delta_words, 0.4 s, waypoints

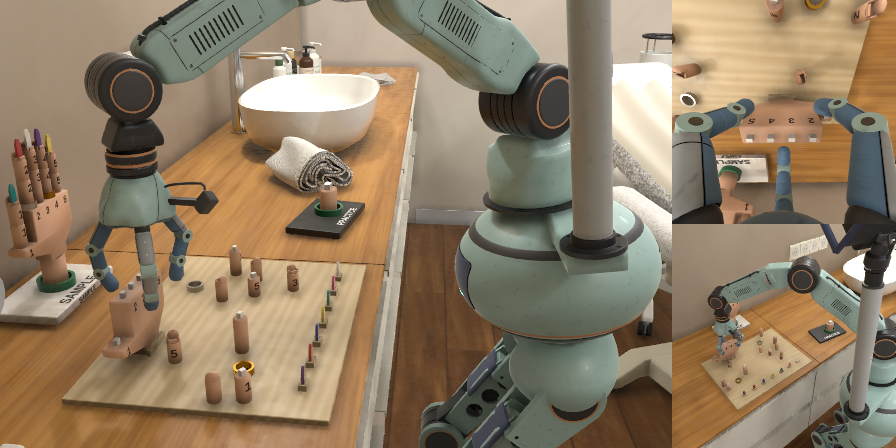R -247 379 773, -1 100 0, -62 -1 -78, 76, tips 0 -46 146, 40 23 146, -40 23 146. Base. Camera 482, 0 36 93, 100 1 0

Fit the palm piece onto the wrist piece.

R down 11 tipaway 0 open 1t500500500i500500500m500500500 B500500500
